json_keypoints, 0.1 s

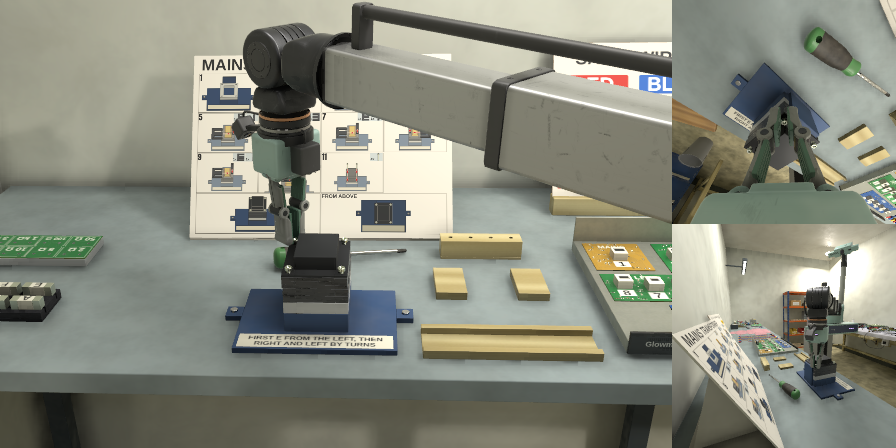R 682 -579 104, 0 0 -100, -68 -73 0, 8. Base. Camera 566 285 505, 6 -91 -41, -100 -6 -2
{"arm": {"points": [682.1, -579.3, 223.8, 692.0, -569.1, 103.8, 672.7, -589.5, 103.8]}, "base": [0.0, 0.0, 0.000]}

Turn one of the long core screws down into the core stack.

{"arm": {"points": [676.4, -582.0, 223.8, 686.5, -580.9, 103.8, 666.7, -583.4, 103.8]}, "base": [0.1, 0.0, 0.000]}
